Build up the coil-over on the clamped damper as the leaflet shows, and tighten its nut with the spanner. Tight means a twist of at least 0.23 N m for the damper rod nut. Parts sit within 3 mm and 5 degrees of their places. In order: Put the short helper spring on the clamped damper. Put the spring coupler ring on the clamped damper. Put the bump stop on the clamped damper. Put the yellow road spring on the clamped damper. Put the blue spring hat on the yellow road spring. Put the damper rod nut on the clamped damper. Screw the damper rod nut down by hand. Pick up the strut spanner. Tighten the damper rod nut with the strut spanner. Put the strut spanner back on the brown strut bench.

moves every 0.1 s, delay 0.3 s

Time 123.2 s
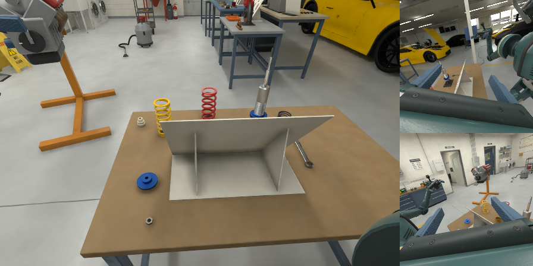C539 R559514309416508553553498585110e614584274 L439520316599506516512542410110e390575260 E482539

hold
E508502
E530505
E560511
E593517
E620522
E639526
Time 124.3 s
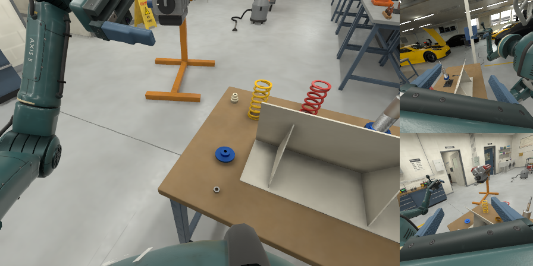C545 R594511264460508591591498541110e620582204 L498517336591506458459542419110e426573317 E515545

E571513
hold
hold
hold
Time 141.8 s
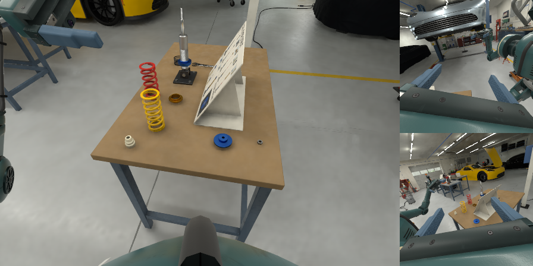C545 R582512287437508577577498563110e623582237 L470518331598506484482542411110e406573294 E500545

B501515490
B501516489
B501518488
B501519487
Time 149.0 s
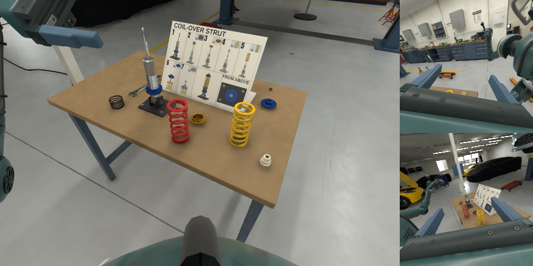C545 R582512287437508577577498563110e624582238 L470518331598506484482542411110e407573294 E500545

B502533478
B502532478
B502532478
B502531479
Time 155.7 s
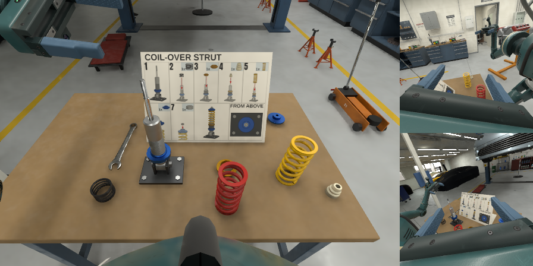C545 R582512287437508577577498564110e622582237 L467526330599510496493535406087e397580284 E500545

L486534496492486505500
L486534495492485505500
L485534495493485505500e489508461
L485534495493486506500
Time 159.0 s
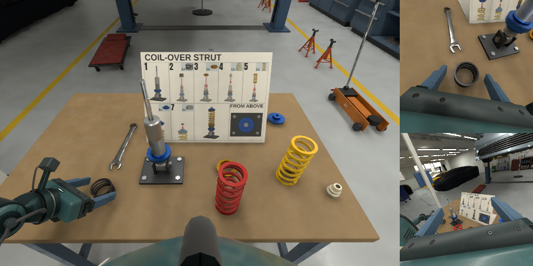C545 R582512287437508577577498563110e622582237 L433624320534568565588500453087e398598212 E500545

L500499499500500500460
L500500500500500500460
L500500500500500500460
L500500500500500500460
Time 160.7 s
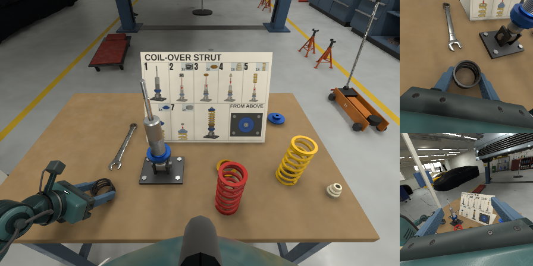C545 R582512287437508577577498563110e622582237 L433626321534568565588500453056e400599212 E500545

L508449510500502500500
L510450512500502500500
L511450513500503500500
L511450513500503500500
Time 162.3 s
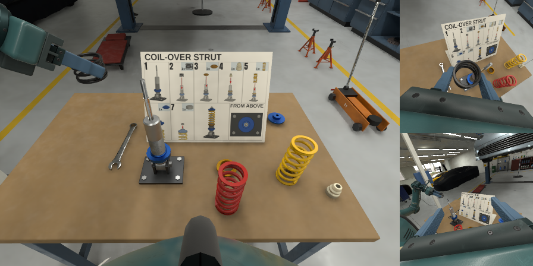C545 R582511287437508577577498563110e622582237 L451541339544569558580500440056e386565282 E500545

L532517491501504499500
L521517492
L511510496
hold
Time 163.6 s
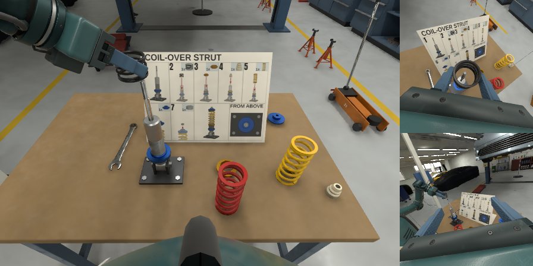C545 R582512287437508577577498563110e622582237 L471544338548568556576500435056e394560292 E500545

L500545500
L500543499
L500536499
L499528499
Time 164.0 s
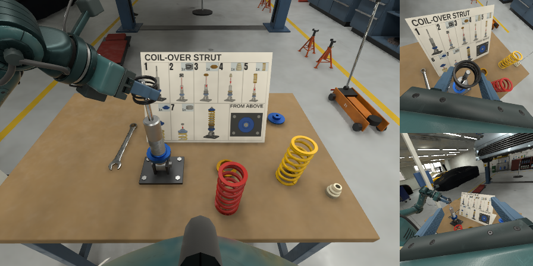C545 R582512287437508577577498564110e622582237 L473559340548568556576500435056e393568288 E500545

L500525499
L500527500
L500533500
L500537500
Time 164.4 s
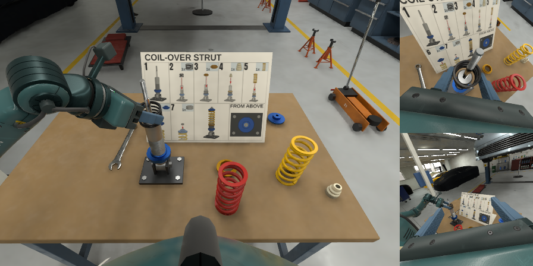C545 R582512287437508577577498564110e622582237 L473576339548568556576500435056e389576278 E500545

L500538500
L500537500
L499529500
L499522499
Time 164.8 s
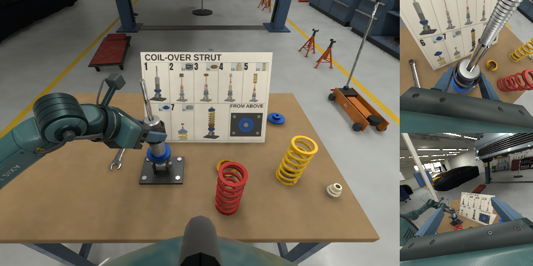C545 R582512287437508577577498564110e622582237 L473590340548568556576500435056e388581272 E500545

L500516499
L500511500
L500506500
hold
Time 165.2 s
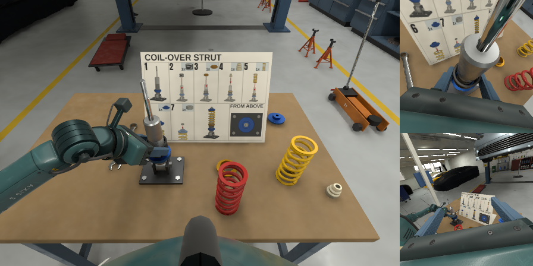C545 R582512287437508577577498564110e622582237 L473602340548568556576500435056e388585266 E500545

hold
L500505499499500501519
hold
hold
hold
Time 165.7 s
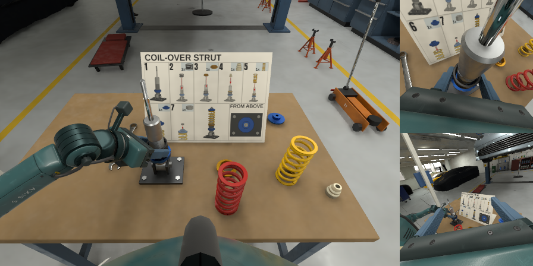C545 R582512287437508577577498563110e622582237 L473603340548567556576501435056e388586265 E500545

hold
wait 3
L492496490
L483493479500501500520
L478491471500502499500
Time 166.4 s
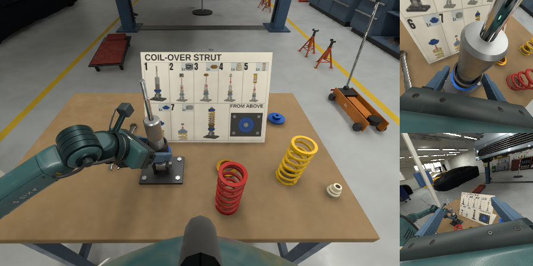C545 R582512287437508577577498563110e622582237 L473604339547568556576501435075e388586265 E500545

L481489468500505499500
L496486471500510499500
L513484478500515499500
L521484483501518499500
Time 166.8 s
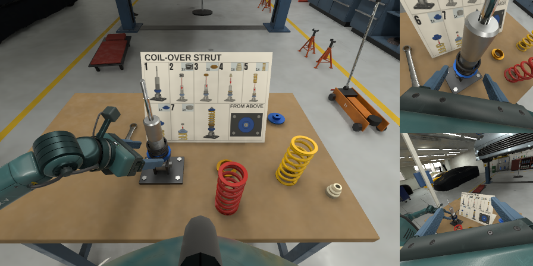C545 R582512287437508577577498564110e622582237 L467601332549568555575500434086e380580258 E500545

L524484485501519499500
L528484486500518498500
L534484488500518498500
L542484494501516499500
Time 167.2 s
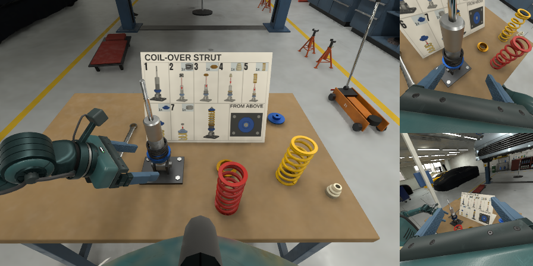C545 R582512287437508577577498564110e622582237 L469595321560567545560500420095e375572255 E500545

L548485499501513499500
L550488505500509499500
L550490509500506499500
L550492511500504500500
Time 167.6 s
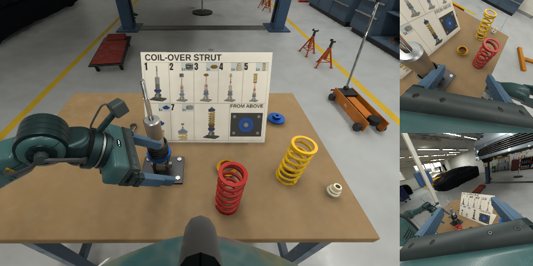C545 R582512287437508577577498563110e622582237 L484588316571565528537500407095e383578267 E500545

L550494513500503500500
L550495513500502500500
L550497513500502499500
L550499513500502499500
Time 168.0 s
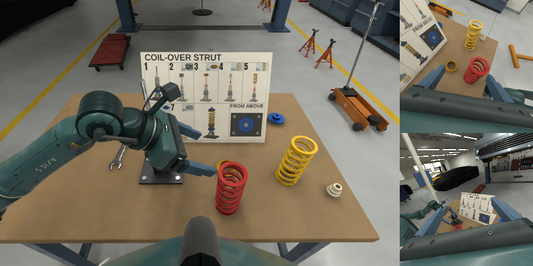C545 R582512287437508577577498563110e622582237 L507583319574564520526500403095e403583286 E500545

L550502513
L550503513501501500500
L550505513501502500500
L549507512500502499500
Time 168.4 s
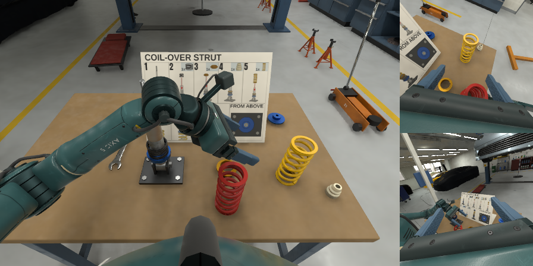C545 R582512287437508577577498563110e622582237 L529582324575565517522500402095e425582297 E500545

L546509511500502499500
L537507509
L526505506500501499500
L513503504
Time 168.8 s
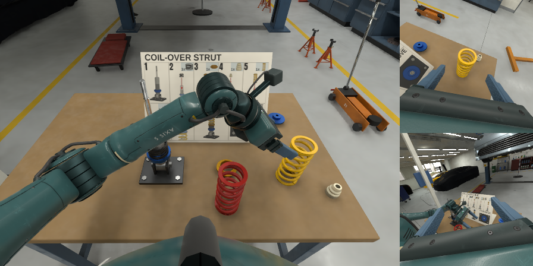C545 R582512287437508577577498563110e622582237 L554584330575565514518500402095e449578302 E500545

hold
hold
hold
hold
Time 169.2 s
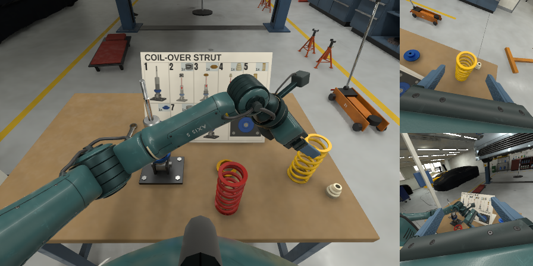C545 R582512287437508577577498563110e622582237 L564586332575564513516500401095e455577302 E500545

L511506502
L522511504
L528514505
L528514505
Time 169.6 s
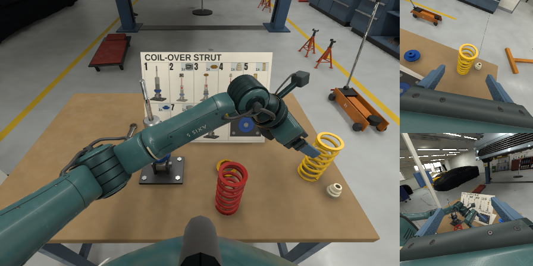C545 R582512287437508577577498564110e622582237 L565586332576564513517500401095e457577302 E500545

L527515505
L525516504
L518516503
L510514502
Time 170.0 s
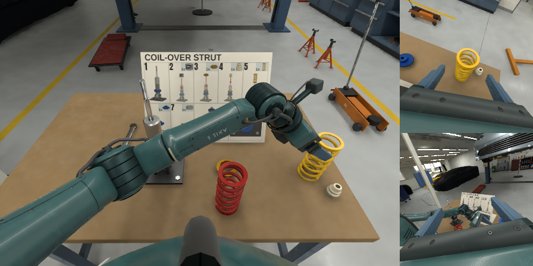C545 R582512287437508577577498563110e622582237 L577593334576564513517500401095e468575300 E500545

L504509501
hold
hold
L500500500500500500460
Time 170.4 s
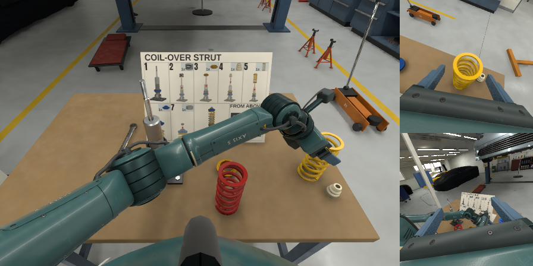C545 R582512287437508577577498563110e622582237 L583599335576564513517500401095e473574298 E500545

L500500500500500500460
L500500500500500500460
L500500500500500500460
L500500500500500500460
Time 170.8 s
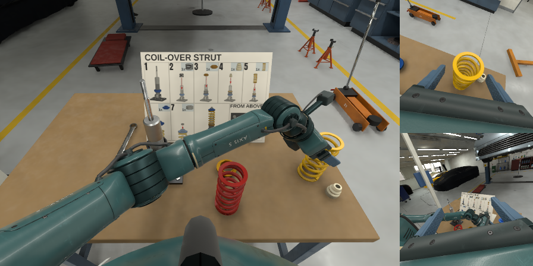C545 R582512287437508577577498563110e622582237 L584599335576564513517500401090e474575297 E500545

L500500500500500500460
L500500500500500500490
L500501501500500500490
L500501500500500500490
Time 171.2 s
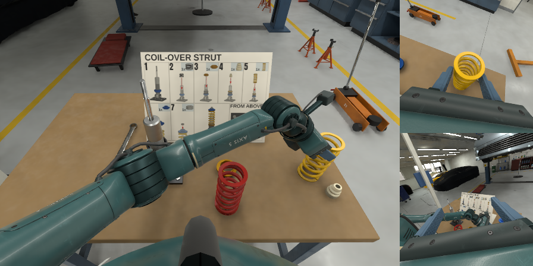C545 R582512287437508577577498564110e622582237 L584599335576564513517500401057e474575297 E500545

L500501500501499500490
hold
L501501501500500501500
hold
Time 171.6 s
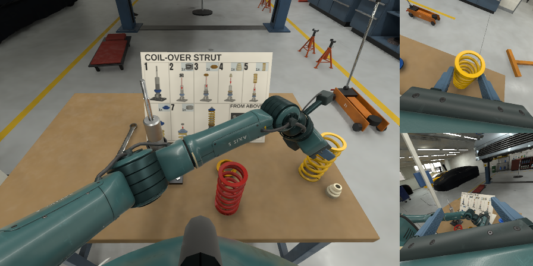C545 R582512287437508577577498563110e622582237 L583599335576564513517500401056e474575297 E500545

hold
hold
L500501500501500500522
hold
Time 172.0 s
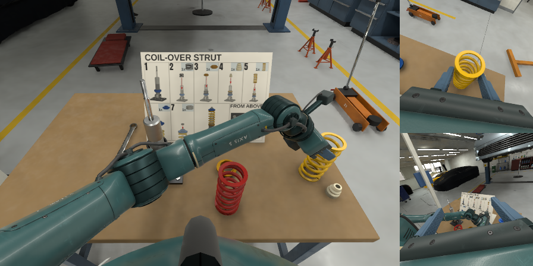C545 R582512287437508577577498563110e622582237 L584599335576564513517499401056e474574297 E500545

hold
hold
hold
hold
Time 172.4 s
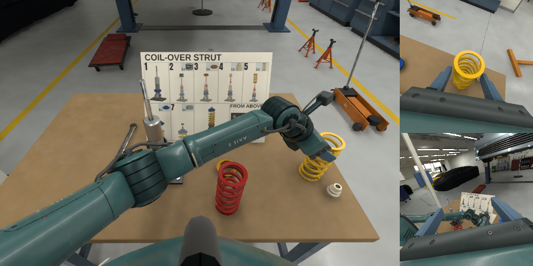C545 R582512287437508577577498563110e622582237 L583600335576564513517500401071e474575297 E500545

hold
L501499500e496490507
Le493482513
Le493480513
Le494480511
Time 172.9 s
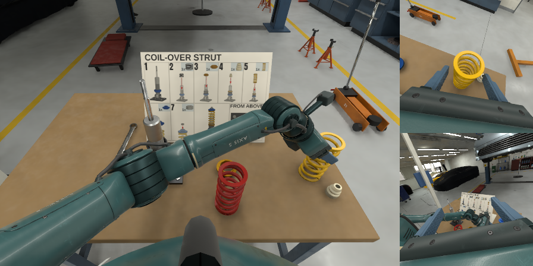C545 R582512287437508577577498563110e622582237 L584599335576564513517500401078e473573299 E500545

Le496480509
L503500500
L508500500
L511500500
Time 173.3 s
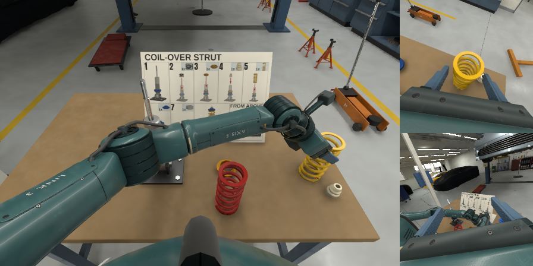C545 R582512287437508577577498563110e622582237 L584599335576564514517501401078e471566303 E500545

L510500500
L505500500
hold
hold
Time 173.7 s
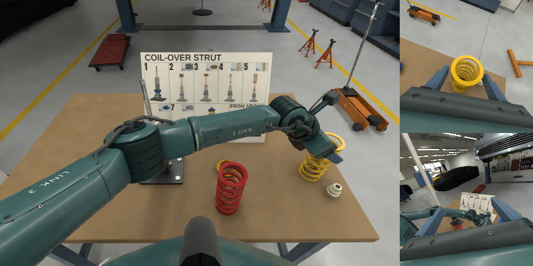C545 R582512287437508577577498563110e622582237 L588600335576564513517500401078e475563302 E500545

L500500500500500500460
L501500500500500500460
L501500500500500500460
L500500499500500500460
L500500499500500500490
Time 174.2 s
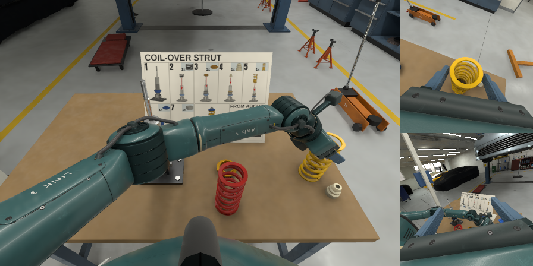C545 R582512287437508577577498563110e622582237 L588600335576564513517500401069e476563302 E500545

L500500499499500500490
L500500499499500500490
hold
hold
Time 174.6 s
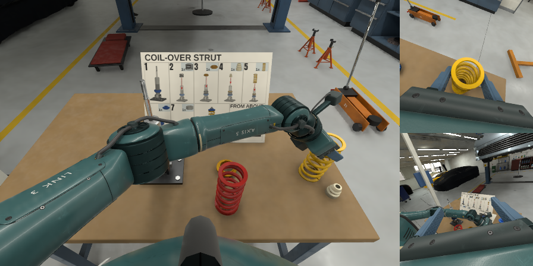C545 R582512287437508577577498564110e622582237 L588599335576564514517500402064e476563302 E500545

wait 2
L499486500
L495471500500501500500
L485459499501502499500
R499502501500500500474 L473457498501502499500
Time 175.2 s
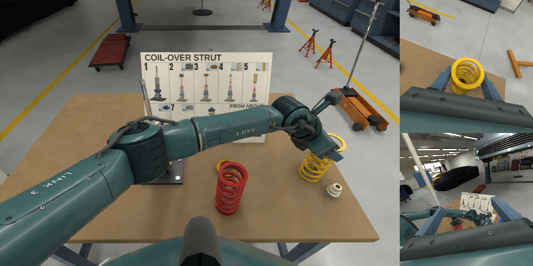C545 R582512287437508577577498563110e622582237 L588600335576564513517500402064e476563302 E500545

R494511507499498498500 L464458498500503499500
R489523514497495496500 L461461497500504500500
R485533520496493495500 L459463497500504500500
R483540524496492494500 L459464496500503499500
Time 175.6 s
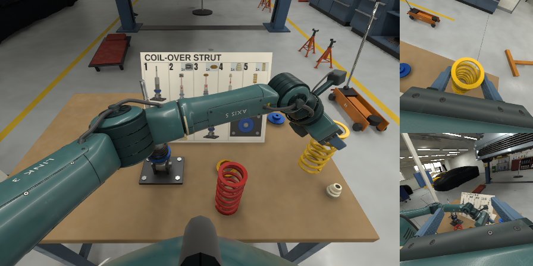C545 R581513288436508577577498564104e621583237 L579583334576564511515500401064e463555309 E500545

R481543526496491494500 L457466495500503499500
R481543526496491493500 L456469494
R481543525496491493500 L454472493
R481544525495491493500 L452476492
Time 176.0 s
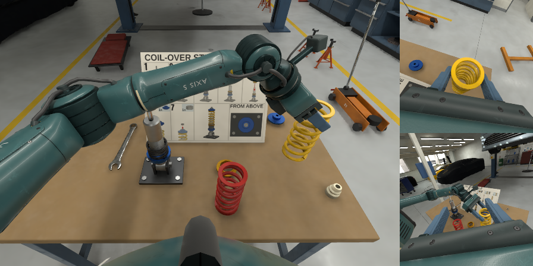C545 R575528297429518568569496573084e616590235 L561567333576565507510500400064e446550312 E500545

R481544525495491493500 L450480491500499499500
R480544524496491493500 L449484490500497499500
R479544523496492493500 L449489488500496500500
R479543522496492492500 L449493487500495500500e452498482
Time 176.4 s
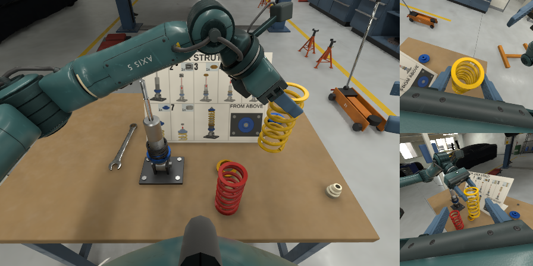C545 R567545307423528557558495581084e614593235 L543557330576565506509500400064e432547312 E500545

R479543522496491492500 L448496486500494499500e449499476
R479544521496491493500 L448499486500494499500
R478544520496492493500 L448501487500493500500
R477544520497492492500 L448503489500492500500
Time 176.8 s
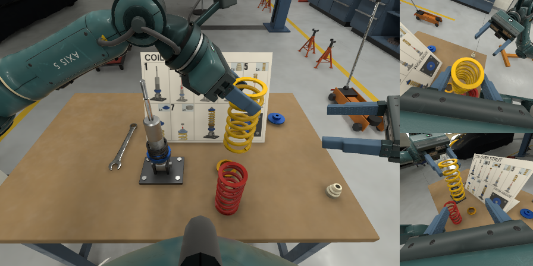C545 R557564318419539544546495589084e614592238 L521553325575565511514500401064e411546306 E500545

R476544519497491492500 L447505492500491500500
R475544518497491492500 L446507495500490500500
R475543517497492492500 L446509498500490500500
R475543516497492492500e478509527 L446511500500489500500
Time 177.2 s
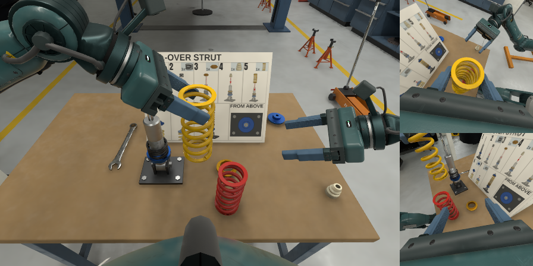C545 R546586328419551528530496595084e611593250 L495553319574564521527500404064e385547287 E500545

R474542515497492492500e475509526 L447513503500488500500
R475540513498492493500e476507524 L448514506500487500500
R480533510498493494500 L449516509500486500500
R485524507499495495500 L449518512500486500500
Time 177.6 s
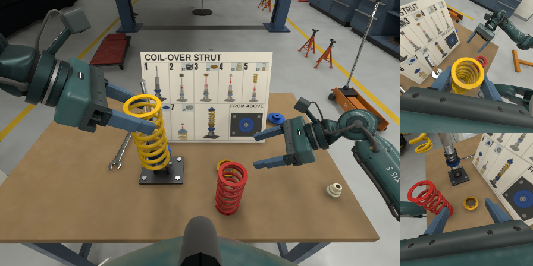C545 R536603334422560515518498598084e605595259 L475557318570564530540500408064e373547269 E500545

R492512504 L450519514500486500500
L451520516500485500500
L452520516500485501500
L451520516500485501500
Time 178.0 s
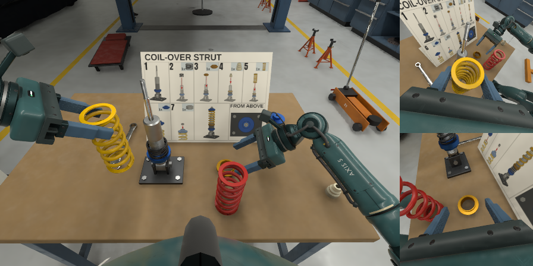C545 R526618338426567505506500600084e596597268 L452565322563564544558500418064e366540244 E500545

L451520516500485500500
L454519515500486500500
L463515512500488500500
L474511508500491500500
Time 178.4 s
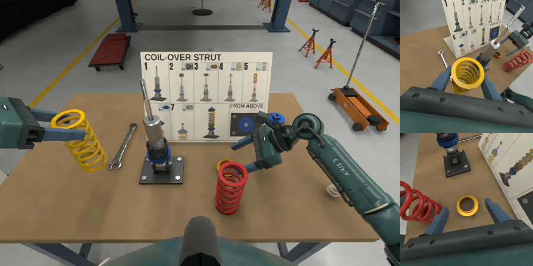C545 R526619339427568505506500600084e596598269 L430574330551564557575500434064e365534233 E500545

L487505504
L496500501
hold
hold
